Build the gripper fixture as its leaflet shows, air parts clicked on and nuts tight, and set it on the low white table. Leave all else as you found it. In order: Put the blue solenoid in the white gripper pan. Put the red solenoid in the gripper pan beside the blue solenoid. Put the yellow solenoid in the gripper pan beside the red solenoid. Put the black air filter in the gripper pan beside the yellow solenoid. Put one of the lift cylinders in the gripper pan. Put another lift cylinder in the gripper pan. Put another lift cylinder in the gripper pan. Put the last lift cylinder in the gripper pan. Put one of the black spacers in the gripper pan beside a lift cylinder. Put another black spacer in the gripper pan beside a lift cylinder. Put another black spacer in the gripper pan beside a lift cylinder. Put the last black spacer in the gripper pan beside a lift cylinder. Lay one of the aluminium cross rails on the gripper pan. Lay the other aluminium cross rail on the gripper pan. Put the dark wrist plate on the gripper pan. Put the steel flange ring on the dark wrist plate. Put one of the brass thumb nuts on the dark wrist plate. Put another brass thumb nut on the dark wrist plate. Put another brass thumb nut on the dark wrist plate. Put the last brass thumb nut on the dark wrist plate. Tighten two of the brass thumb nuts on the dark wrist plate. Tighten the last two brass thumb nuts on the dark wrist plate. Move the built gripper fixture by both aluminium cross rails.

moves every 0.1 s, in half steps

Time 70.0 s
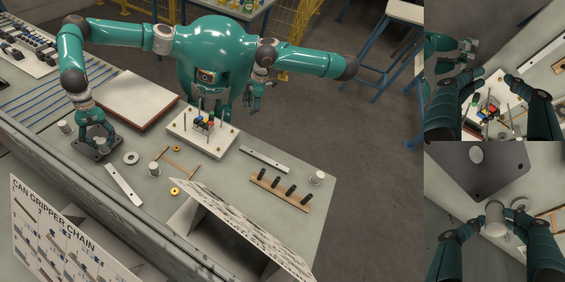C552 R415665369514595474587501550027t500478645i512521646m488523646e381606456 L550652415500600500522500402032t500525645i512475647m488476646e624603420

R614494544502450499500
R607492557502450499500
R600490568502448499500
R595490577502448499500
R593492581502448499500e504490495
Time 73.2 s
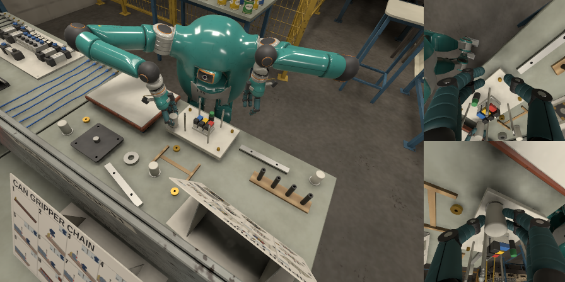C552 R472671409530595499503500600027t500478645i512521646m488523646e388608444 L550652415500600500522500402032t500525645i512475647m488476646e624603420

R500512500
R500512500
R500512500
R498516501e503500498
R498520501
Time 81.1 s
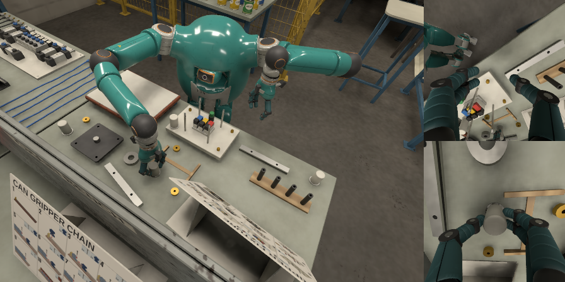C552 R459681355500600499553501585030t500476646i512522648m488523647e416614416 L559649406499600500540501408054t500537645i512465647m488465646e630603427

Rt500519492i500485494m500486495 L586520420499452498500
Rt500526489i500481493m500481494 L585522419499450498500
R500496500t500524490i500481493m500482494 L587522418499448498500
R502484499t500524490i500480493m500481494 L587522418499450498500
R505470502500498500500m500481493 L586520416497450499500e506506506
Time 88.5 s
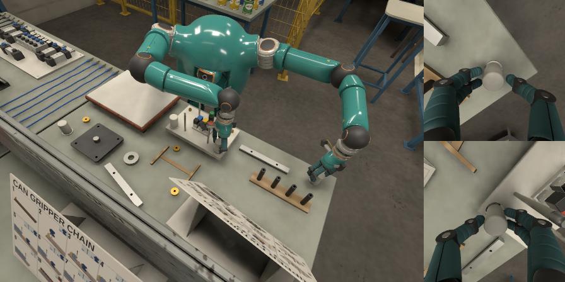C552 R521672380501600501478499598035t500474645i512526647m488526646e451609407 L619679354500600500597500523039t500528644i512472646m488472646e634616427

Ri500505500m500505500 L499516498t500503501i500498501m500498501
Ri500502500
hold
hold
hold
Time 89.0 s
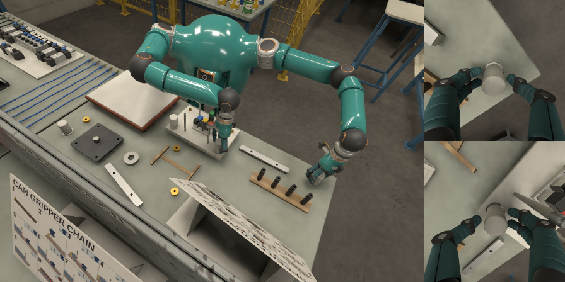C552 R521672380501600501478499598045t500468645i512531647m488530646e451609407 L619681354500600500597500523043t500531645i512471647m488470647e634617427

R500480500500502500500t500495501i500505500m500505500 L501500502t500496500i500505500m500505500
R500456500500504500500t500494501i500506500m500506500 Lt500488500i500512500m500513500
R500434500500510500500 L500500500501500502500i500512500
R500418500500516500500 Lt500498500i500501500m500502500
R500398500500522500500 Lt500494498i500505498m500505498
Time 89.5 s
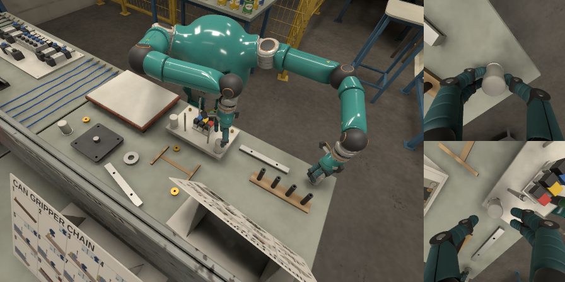C552 R521656380501600501487499599056t500463646i512536647m488536646e451602409 L619681354500600500597500523030t500525646i512477647m488477648e634617427

R495386503500528500500 Lt500484493i500512495m500512495
R471390505500528500500 Lt500475488i500519492m500520492
R442406507498528501500 L500498500t500476489i500518493
R411446513501528502500 L498484501500502500500t500476489i500519493m500520492
R390486515501528502500 L497466502500506500500t500476490
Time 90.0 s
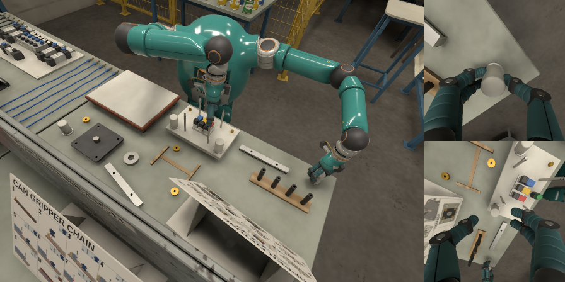C552 R506633382501600500514499599057t500463646i512536647m488536646e443589414 L619679354499600500598500522026t500522644i512479646m488478646e634617427

R378514515500528500500 L484452509500518500500
R376524516500528500500 L466444521500530500500
R379526517503528501500 L441450537500538500500
R382526518503526501500e403510552 L419464552500546500500
R382526518501526502500 L404476562500552500500
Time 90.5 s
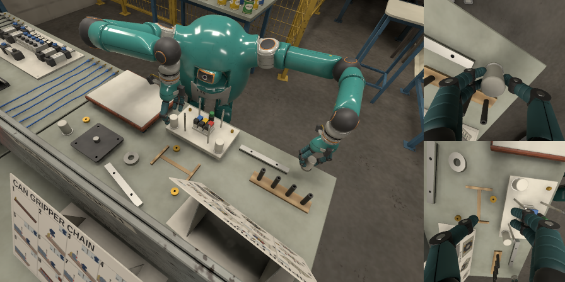C552 R473639386501600500539500592057t500463646i512536647m488536646e412592425 L604667363500600500599500488026t500522644i512479646m488478646e636612431

R381526516500528500500 L394484568500556500500
R381526516500528500500 L392486569503556501500
R381524516501528502500 L391486567503556501500e487492484
R382524515501528502500 L391488567501556502500e480492477
R382526515500528500500 L392490569501556502500e473496467
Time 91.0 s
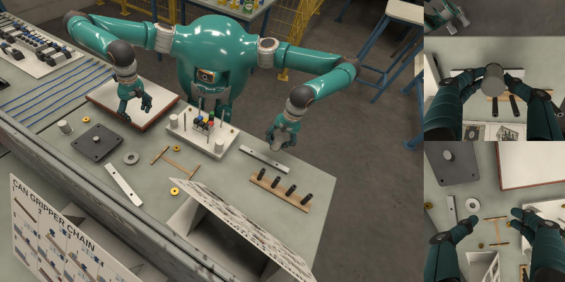C552 R439646390501600500563500578057t500463646i512536647m488536646e391597444 L574664382500600499579499439026t500522644i512479646m488478646e634609429

R381526516500528500500 L392490569503556501500e463496459
R381522516500528500500 L393486566503556501500
R381526516501526502500 L398488563501552502500
R382526515501528502500 L405490560501548502500
R384524514500528500500 L421496551501542502500
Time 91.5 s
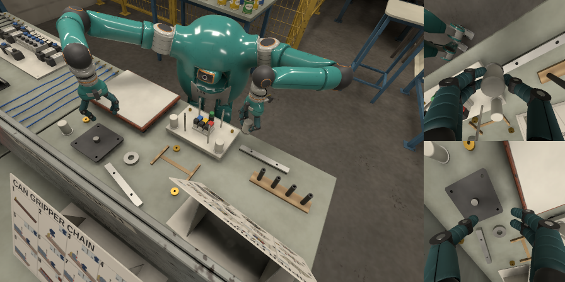C552 R406653394501600500581500558057t500463646i512536647m488536646e380602463 L546661400500600500540500408026t500522644i512479646m488478646e621609415

R382524515500528500500 L435504543501536502500
R381526516501528502500 L453516531500526500500
R382526515501526502500 L470522516500518500500
R389524514498526501500 L488520507
R398522511498524501500 L497514502501502502500
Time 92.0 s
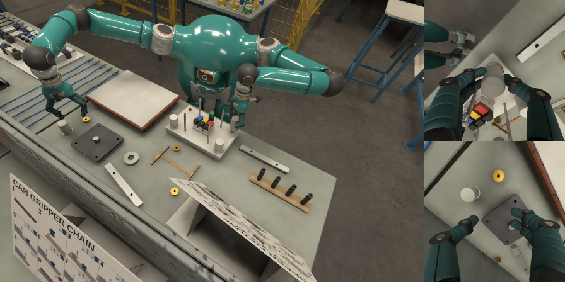C552 R374660398501600500593499536057t500463646i512536647m488536646e377604473 L537665405500600500523500403026t500522644i512479646m488478646e611611408

R415524511501520502500
R430528509501518502500
R451532507499514503500
R471532502498510501500
R488522500
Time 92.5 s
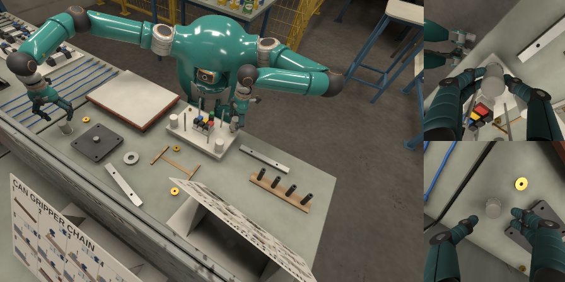C552 R359668400500600500597500523057t500463646i512536647m488536646e376606473 L537666406500600500523500403026t500522644i512479646m488478646e612612408

R497514499
hold
hold
hold
hold
L498506501
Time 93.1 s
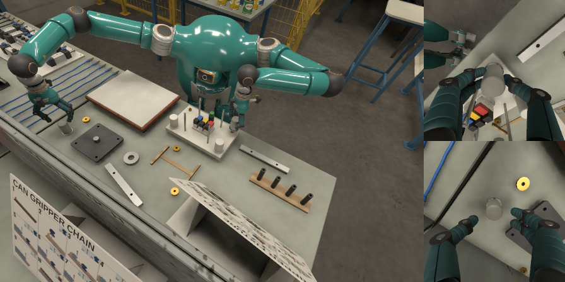C552 R359669400500600500597500523057t500463646i512536647m488536646e376606473 L537666405500600500523500403026t500522644i512479646m488478646e612612408

L494512501501500502500
L494512501
L498508501
hold
hold
hold
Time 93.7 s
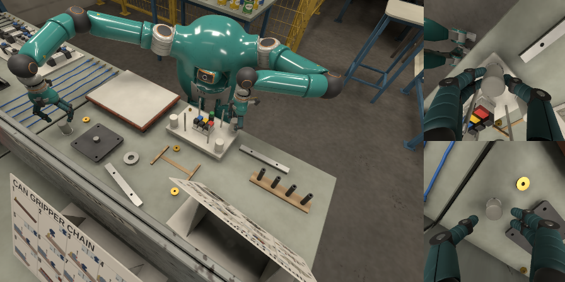C552 R359669400500600500597500523057t500463646i512536647m488536646e376606473 L536668406499600500523501403026t500522644i512479646m488478646e611613408

L499500498501500502500
L499502498
L500504500
L500508500
L500510500
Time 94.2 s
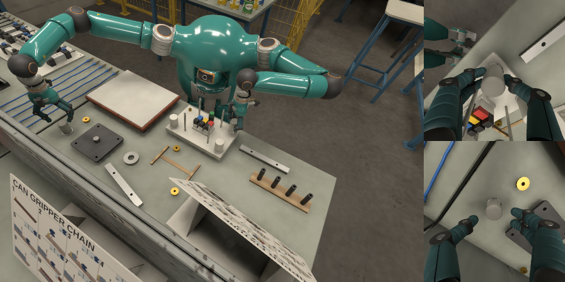C552 R359669400500600500597500523057t500463646i512536647m488536646e376606473 L536670406498600501523501403026t500522644i512479646m488478646e612614408

L501512502
L501512502
L500510500
L500510500e500498500
Re502494499 L500510500
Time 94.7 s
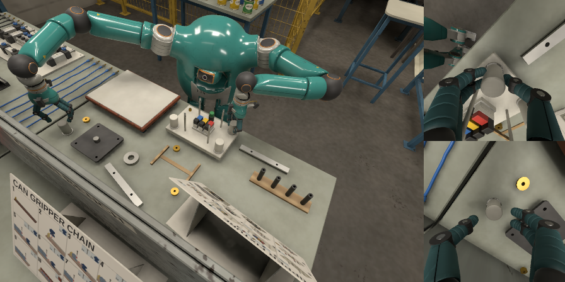C552 R359669400500600500597500523057t500463646i512536647m488536646e376606473 L536672406498600501523501403026t500522644i512479646m488478646e612615408

L501512502
L501518502
L501520502
R500502500 L501524502
L501528502
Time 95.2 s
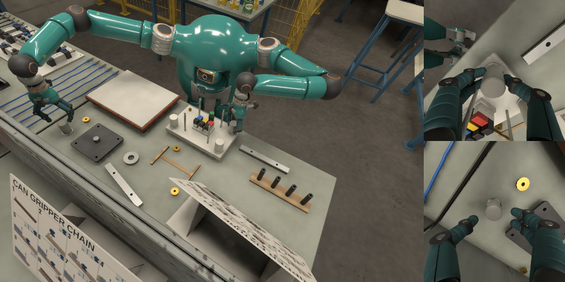C552 R359669400500600500597500523057t500463646i512536647m488536646e377605473 L536673406498600500523500403026t500522644i512479645m488478646e612615408

L500500500
hold
L500502500
R500498500
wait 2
L501496502
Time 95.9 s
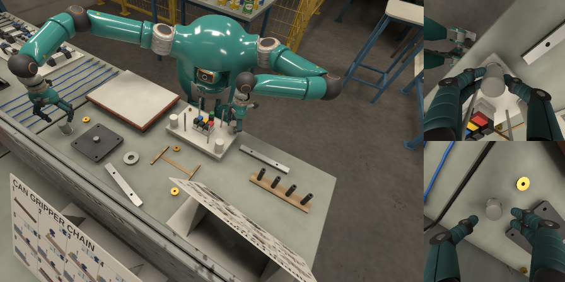C552 R359669400500600500597500523057t500463646i512536647m488536646e376605473 L536673406498600501523501403026t500522644i512479646m488478646e612615407

L501492502
hold
hold
L501498502
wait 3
L500500500
hold
R500500500
hold
Rt500501500i500499500m500499500 Lt500477491m500519494
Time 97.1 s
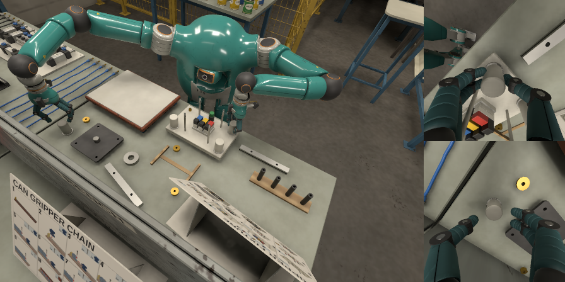C552 R359669400500600500597500523057t500463646i512536647m488536646e377605473 L536673406499600501523501403026t500522644i512479646m488478646e612615407

R498512501t500506500i500495500m500495500 Lt500489496i500509497m500510497
R496532500 Lt500501500i500500501m500499500
R497546499i500495500m500495500 Lt500502500i500498500m500498500
R499548498t500504499 Lt500502500i500497500m500497500
R500536500t500509498i500493499m500494499 Lt500503500i500496500m500497500
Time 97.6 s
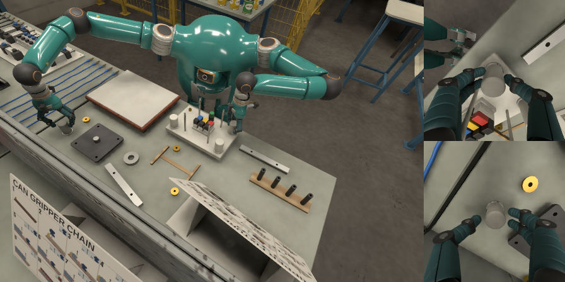C552 R358678400500600500597500523046t500468646i512531647m488531647e376607472 L536672406498600501523501403031t500525645i512477646m488476646e612615408

R501522502t500501500i500499500m500499500 Lt500506500i500493500m500494500
R500510500t500498500
Ri500502500 Lt500504501
Lt500502501
hold
Rt500501500i500499500m500499500 Lt500501500
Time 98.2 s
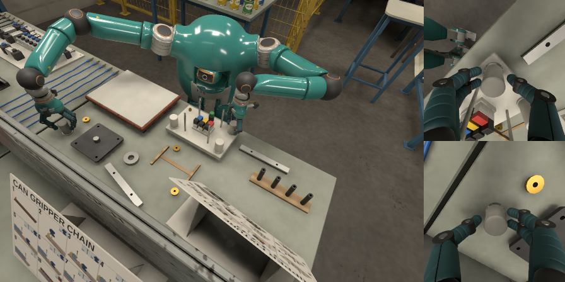C552 R358681400500600500597500523044t500469645i512530647m488530646e376608471 L536673406498600501523501403044t500531646i512470646m488470646e612615408

Rt500509500i500491500m500491500 L500486500
R500502500t500512500i500488500m500488500 L500466500
Rt500512500i500488500m500488500 L502444499
Rt500502499i500498499m500499499 L502426499
R498502501t500511496i500492497m500493497 L513412490
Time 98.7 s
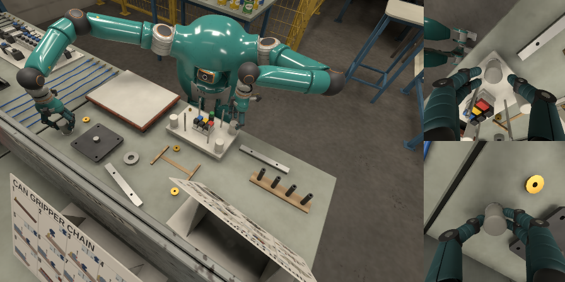C552 R359681400500600500597500523029t500476646i512523647m488522647e376608471 L536661406498600501523501403045t500532645i512470646m488470646e612609409

Rt500520491i500485494m500485494 L530400476502498499500
Rt500523489i500482493m500482493 L555418458
Rt500524489i500480493m500480493 L580454442499498498500
R502490499 L596486431
R502474499500498500500t500523490 L600504429e551508543
